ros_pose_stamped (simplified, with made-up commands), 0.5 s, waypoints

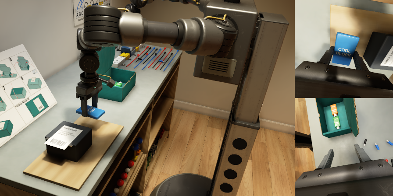R 570 -238 171, -2 46 -89, 100 3 -1, 66. L 496 330 91, 0 1 -100, 11 99 1, 59. Base. Camera 49 1160 663, 22 -85 -47, -95 -29 8
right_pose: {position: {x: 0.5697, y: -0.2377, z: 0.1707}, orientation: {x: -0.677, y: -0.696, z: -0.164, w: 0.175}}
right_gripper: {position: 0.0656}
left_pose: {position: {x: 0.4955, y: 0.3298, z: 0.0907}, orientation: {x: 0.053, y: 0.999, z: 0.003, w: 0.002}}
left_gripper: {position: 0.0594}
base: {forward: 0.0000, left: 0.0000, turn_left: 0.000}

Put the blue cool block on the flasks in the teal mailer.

right_pose: {position: {x: 0.5706, y: -0.2374, z: 0.1703}, orientation: {x: -0.677, y: -0.696, z: -0.164, w: 0.175}}
left_pose: {position: {x: 0.5068, y: 0.2430, z: 0.1209}, orientation: {x: -0.211, y: 0.977, z: 0.003, w: 0.001}}
left_gripper: {position: 0.0551}
